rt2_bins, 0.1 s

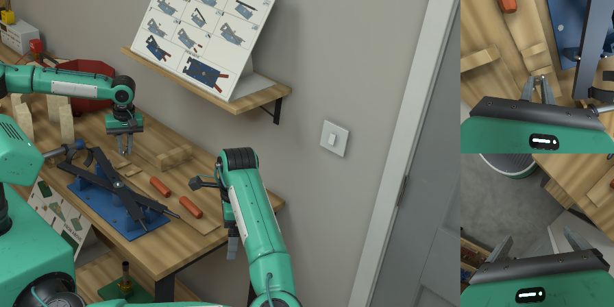R 501 -250 958, -1 0 -100, 64 77 0, 110. L 600 319 883, 1 0 -100, -87 48 -1, 17. Base. Camera -256 -941 1830, 62 58 -53, 72 -69 8

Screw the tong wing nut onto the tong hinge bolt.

0 128 128 128 128 128 128 0 119 114 136 128 128 128 231 128 128 128
